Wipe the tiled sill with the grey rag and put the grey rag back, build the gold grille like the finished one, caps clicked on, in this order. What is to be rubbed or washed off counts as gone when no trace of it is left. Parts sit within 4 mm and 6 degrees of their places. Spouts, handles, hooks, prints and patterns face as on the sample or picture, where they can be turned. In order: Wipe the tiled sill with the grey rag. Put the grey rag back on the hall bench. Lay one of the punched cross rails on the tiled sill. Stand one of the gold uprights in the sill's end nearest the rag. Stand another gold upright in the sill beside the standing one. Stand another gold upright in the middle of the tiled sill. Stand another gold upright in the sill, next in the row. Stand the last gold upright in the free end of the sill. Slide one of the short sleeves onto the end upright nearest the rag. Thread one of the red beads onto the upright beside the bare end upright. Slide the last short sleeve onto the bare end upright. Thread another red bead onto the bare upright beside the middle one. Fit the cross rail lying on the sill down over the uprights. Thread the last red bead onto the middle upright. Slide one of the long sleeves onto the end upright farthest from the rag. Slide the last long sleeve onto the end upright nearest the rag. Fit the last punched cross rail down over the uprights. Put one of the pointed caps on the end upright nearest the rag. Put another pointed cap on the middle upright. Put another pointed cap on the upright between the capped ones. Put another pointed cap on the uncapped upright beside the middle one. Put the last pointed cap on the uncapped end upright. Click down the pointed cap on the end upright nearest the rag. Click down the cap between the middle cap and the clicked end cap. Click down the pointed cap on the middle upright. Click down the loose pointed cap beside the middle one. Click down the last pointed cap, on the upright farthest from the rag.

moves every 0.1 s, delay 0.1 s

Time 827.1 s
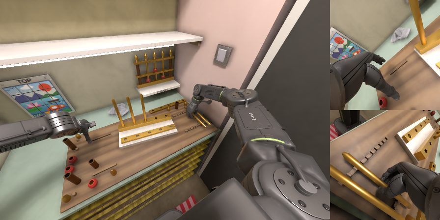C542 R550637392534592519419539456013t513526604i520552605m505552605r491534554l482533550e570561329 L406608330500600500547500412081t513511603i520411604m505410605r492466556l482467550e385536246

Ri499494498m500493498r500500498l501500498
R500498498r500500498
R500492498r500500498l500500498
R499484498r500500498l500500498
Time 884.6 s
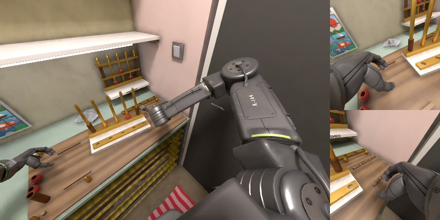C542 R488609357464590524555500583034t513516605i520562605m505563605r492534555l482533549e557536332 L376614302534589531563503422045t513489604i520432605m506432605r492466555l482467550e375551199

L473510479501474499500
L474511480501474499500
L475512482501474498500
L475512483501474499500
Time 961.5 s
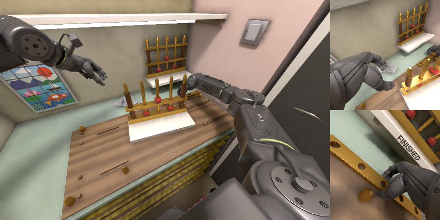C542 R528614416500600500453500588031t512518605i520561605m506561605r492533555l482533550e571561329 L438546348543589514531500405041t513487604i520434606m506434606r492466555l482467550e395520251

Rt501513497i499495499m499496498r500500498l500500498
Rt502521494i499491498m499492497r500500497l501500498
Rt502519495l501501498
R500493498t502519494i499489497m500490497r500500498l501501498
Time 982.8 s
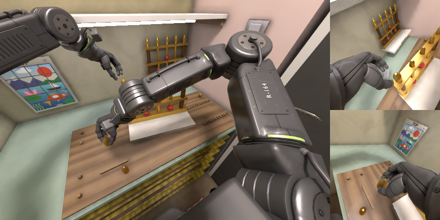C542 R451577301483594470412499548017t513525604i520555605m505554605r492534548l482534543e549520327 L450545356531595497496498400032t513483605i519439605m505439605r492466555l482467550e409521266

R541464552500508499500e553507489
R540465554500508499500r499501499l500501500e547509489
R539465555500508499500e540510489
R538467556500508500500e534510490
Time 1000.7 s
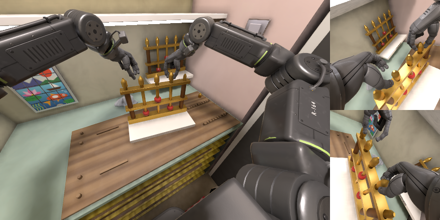C542 R505552370499600499415499553017t512525604i520555605m505555605r491536547l482535542e585530319 L467546359532595501496502400032t513483604i519439606m505438605r492466555l482467550e416522271

Rt501505499i500497499m500498499
Rt500500501i500499500m500499500
Rt500499500i500501500m500501500
Rt500499500i500502500m500502500
Rt500499499i500503500m500503500
Rt500498500i500503500m500503500
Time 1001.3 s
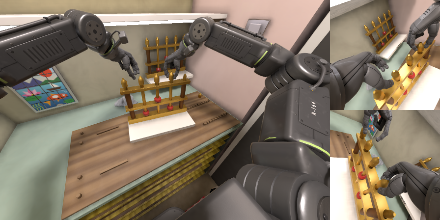C542 R505552370499600499415499553021t512523605i520556605m505556605r491536547l482535542e585530319 L467546359532595501496502400032t513483604i519439606m505438605r492466555l482467550e416522271

Rt500495500i500504500m500504500r500500501l500499503
Rt500495500r500498505
Rl501498505
Rr500500502l500500503
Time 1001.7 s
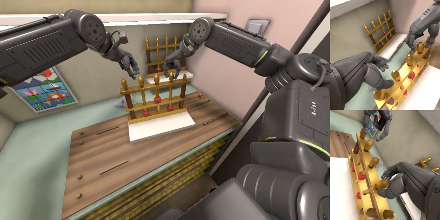C542 R505553370499600499415499553027t512520604i520560605m506560605r491535548l482535544e585530319 L467546359532595501496502400032t513483604i519439606m505438605r492466555l482467550e416522271

R500496499r500500502l500500502
R500490498r500499502l500500501
R500480501500501500500r500499503l500500501
R500470505500502500500e489485501
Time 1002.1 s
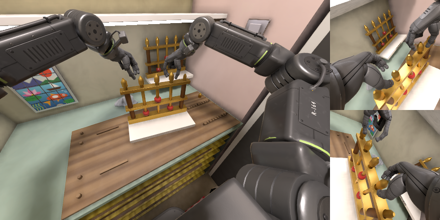C542 R506552370499600499415499553031t512518604i520561605m506561605r491534553l481534548e585530319 L467546359532595501496502400032t513483604i519439606m505438605r492466555l482467550e416522271

R504473517500506500500t500498500i500501500m500501500l500500501
R511487534499511501500
R519506547499515501500
R527521553499517501500
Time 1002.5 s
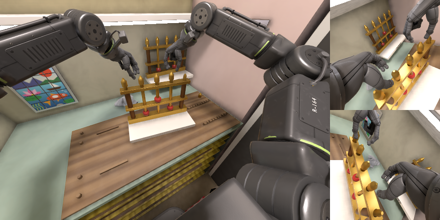C542 R506544374498600499417499556032t512517604i520562605m506562605r491533555l481534549e581526319 L467545359532595501496502400032t513483604i519439606m505438605r492466555l482467550e416522271

R533530552499518500500
R538535549500518500500e497512507
R541538544500518500500e500513505
R543540541501517500500e501515505
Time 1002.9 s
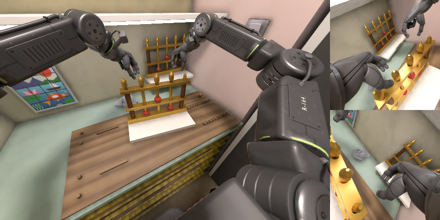C542 R516552392497600497431500572034t512516604i520562605m506562605r491533555l481534549e579529322 L467545359532595501496502400032t513483604i519439606m505438605r492466555l482467550e416522270

R545542537501517499500e502516504
R547544534501516499500e502517504
R548545530501516499500
R549546527501515498500
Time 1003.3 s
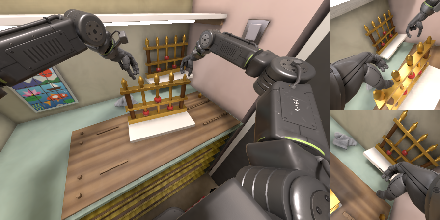C542 R529565405496600497445500583034t512516604i520562605m506562605r491533555l481534549e580533323 L467546359532595501496502400032t513483604i519439606m505438605r492466555l482467550e416522271

R550547524501515498500
R550547521501515498500
R548548518501514498500
R546548515502513498500
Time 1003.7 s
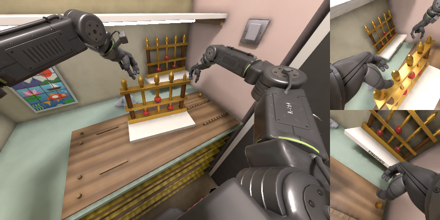C542 R545580414497600498459501591034t512516604i520562605m506562605r491533555l481534549e581540323 L467546359532595501496502400032t513483604i519439606m505438605r492466555l482467550e416522271

R541546512502512498500
R533543508501511498500
R523535505501508498500e494512505
R514526502501506499500
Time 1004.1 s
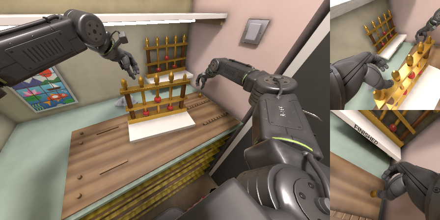C542 R558595419499600499472500596034t512516604i520562605m506562605r491533555l481534549e581546324 L467546359532595501496502400032t513483604i519439606m505438605r492466555l482467550e416522270

R507515500
R504507499
hold
hold
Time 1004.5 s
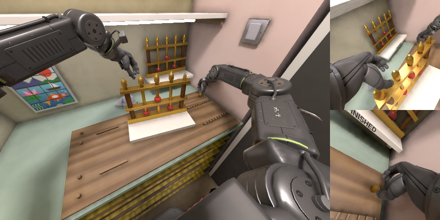C542 R562602420499600500477500597034t512516604i520562605m506562605r491533555l481534549e581548324 L467545359532595501496502400032t513483604i519439606m505438605r492466555l482467550e416522270

hold
hold
R499504497
R499510497500501499500
R499518497
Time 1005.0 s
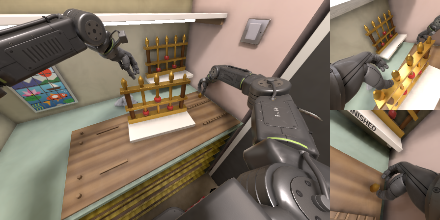C542 R562602420499600500477500597034t512516604i520562605m506562605r491533555l481534549e581548325 L467545359532595501496502400032t513483604i519439606m505438605r492466555l482467550e416522270

R499523498
R499522498
R499518498
hold
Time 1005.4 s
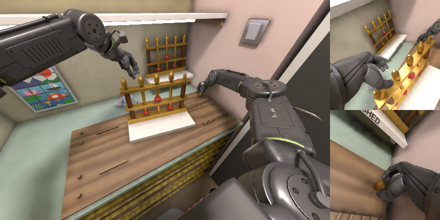C542 R562608420500600500478500598034t512516604i520562605m506562605r491533555l481534549e580550325 L467545359532595501496502400032t513483604i519439606m505438605r492466555l482467550e416522271

R499504498
hold
Rt501503500i500497500m500498500l501499501
Rt501508500i500495500m500492500
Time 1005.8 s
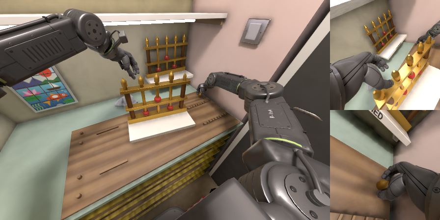C542 R562612420500600500478500598034t512516604i520562605m506562605r491533555l481534549e579552325 L467545359532595501496502400032t513483604i519439606m505438605r492466555l482467550e416522270

Rt500510500i500495500m500490500
Rt500504500i500494500m500496500
Ri500494500m500499500
Rt500502499i500499499m500499499
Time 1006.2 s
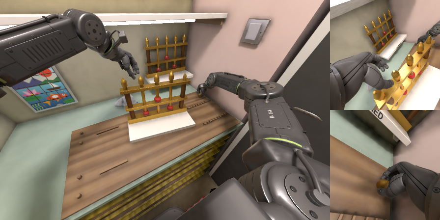C542 R562612420500600500478500598020t513523605i520556606m506555605r491533555l482533550e579552325 L467545359532595501496502400032t513483604i519439606m505438605r492466555l482467550e416522270

Rt501508498i499498499m500496499r500501498l500500498
Rt501505499i499500500m500498500r500500497
R499497498t500505499i499499500l501500498
R499492498t500506499i500497499m499497499r500500498l501500498
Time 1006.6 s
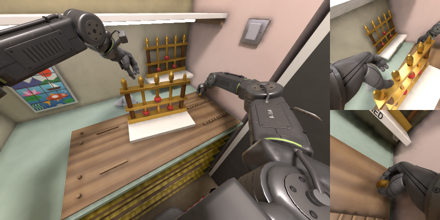C542 R562612420500600500478500598019t513524604i520555605m506555605r491534554l482533549e579552325 L467545359532595501496502400032t513483604i519439606m505438605r492466555l482467550e416522270

R498484497r500500498
R494471492500499500500t500507498i500495499m500495498r500500498l500500498
R488458486500498500500r500500498l500500498
R481449477500497499500i499496499r500501498e519475487
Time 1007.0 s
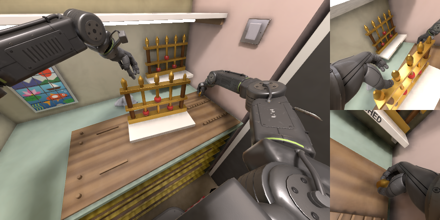C542 R562608420500600500478500598018t513524604i520555605m505554605r492533551l482533546e580550325 L467545359532595500496502400032t513483604i519439606m505438605r492466555l482467550e416522270

R474444470500496499500t500509498m500495498r500501498l500501498
R470442465500496499500t501510498i499496499
R467442463499495500500t501511497i499495499m500494498r500501499
R466442462499495500500r500501499l500501499
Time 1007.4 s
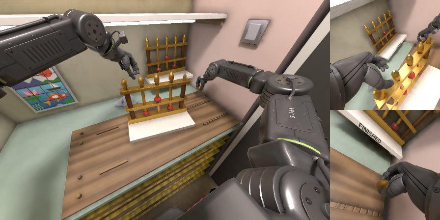C542 R556595413501600500475500597018t513524604i520555605m505554605r492534549l482534544e588543320 L467546359532595500496502400032t513483604i519439606m505438605r492466555l482467550e416522270

R466443461499494500500
R465443461499494500500m499494498r500501499
R465443460499494500500e502483494
R465443460499493500500e499482496
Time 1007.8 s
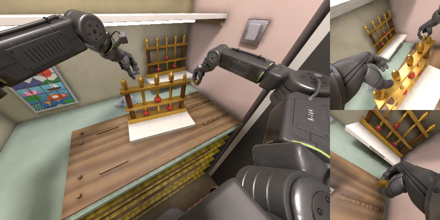C542 R544575400501600500469501595017t513525604i520555605m505554605r492535548l482535543e592539315 L467546359532595500496502400032t513483604i519439606m505438605r492466555l482467550e416522271

R464444460500493500500e496481498
R464446460500492500500e494481499
R464449460500492500500e492476498
R467457462499493500500e492475497
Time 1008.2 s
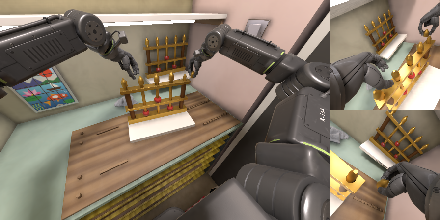C542 R533557388501600500462500592017t513525604i520555605m505554605r492536547l482535543e592533314 L467546359532595500496502400032t513483604i519439606m505438605r492466555l482467550e416522271

R471466467499494501500e493479497
R478480475500495501500
R485493483500496501500t499510497r500501499
R492499490t499507499i500496499m500496499
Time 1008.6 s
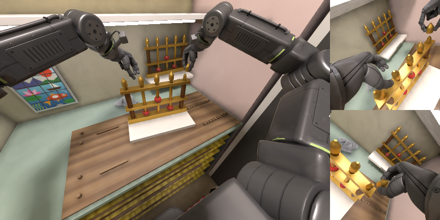C542 R525546379501600500456500590017t513525604i520555605m505554605r492536547l482535543e590526313 L467545359532595501496502400032t513483604i519439606m505438605r492466555l482467550e416522271

R496500494
Rt500507498i500497499
Rr500500501
hold
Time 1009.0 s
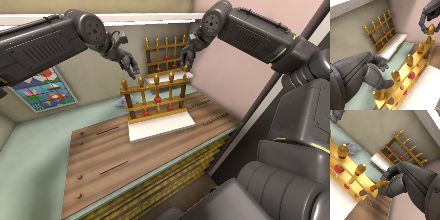C542 R522545376500600500454500589018t512524605i520554605m505554605r492536547l482535543e590526313 L467545359532595500496502400032t513483604i519439606m505438605r492466555l482467550e416522271

hold
R499504499501500499500
R499508499
R499513499501500498500
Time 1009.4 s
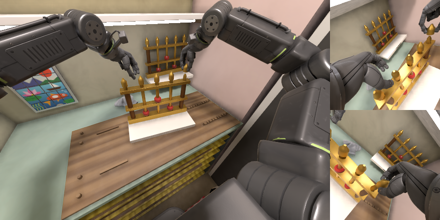C542 R522546376501600500454500589018t512524604i520555605m505554605r492536548l482535543e590526313 L467545359532595501496502400032t513483604i519439606m505438605r492466555l482467550e416522271

R499515498501500499500
R499515498
R500513498
hold
